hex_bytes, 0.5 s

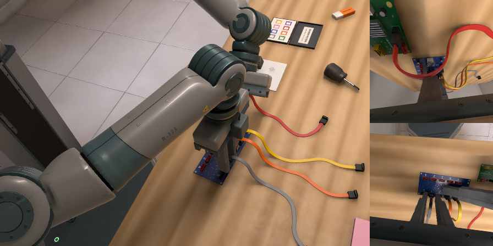R -9 648 389, 0 100 0, 51 0 86, 22. L -7 664 440, -28 66 -70, 92 -1 -39, 0. Camera 683, -12 79 61, 99 15 0

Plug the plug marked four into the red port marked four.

800804835800800800D4E800800800800800800FFF
